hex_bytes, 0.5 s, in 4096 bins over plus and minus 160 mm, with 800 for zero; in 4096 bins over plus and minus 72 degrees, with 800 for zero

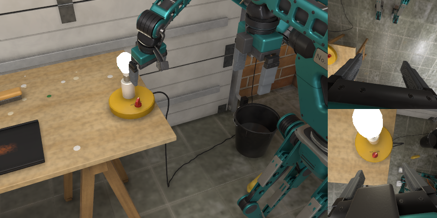R -63 587 868, -10 95 29, 78 -11 62, 94. L 198 439 631, 0 100 0, 37 0 -93, 94. Camera 1611, -1 65 76, 100 2 0

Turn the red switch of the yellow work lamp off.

7A66A7AB28028CAB460008007FF800800800800000
